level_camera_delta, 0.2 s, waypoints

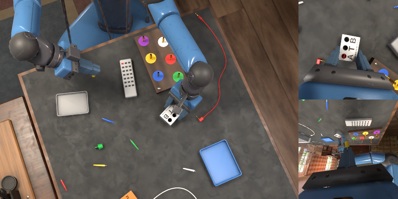R -166 1087 336, 73 68 -8, -14 26 96, 0. L 87 1268 249, -28 91 -30, -73 0 69, 50. Base. Camera 1293, 0 98 22, 100 0 0

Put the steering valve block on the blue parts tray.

R501498499500500500499 L496488500500500500490 B500500500
